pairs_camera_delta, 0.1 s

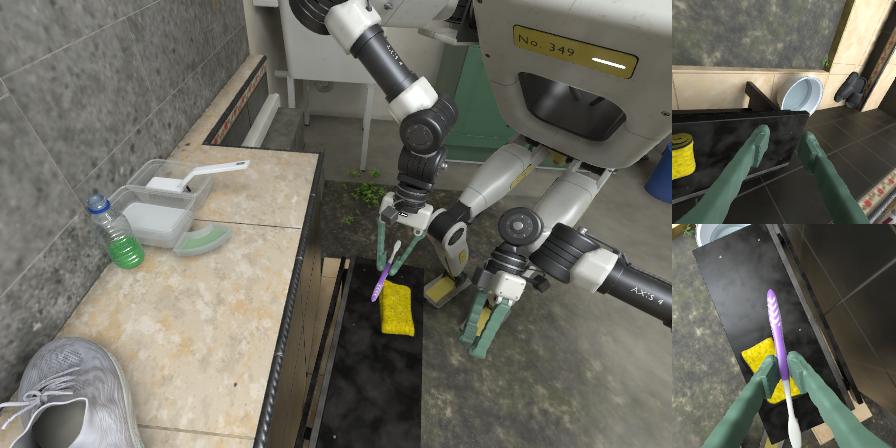R 116 94 765, -20 87 45, -90 -35 28, 10. L 276 240 689, -31 94 15, -2 15 -99, 36. Camera 1200, 3 -72 -70

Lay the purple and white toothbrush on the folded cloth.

R: position x=+24 y=+28 z=+34 rotation rx=-0.7 ry=-6.5 rz=-7.0 grip=-3 | L: position x=+0 y=+0 z=+0
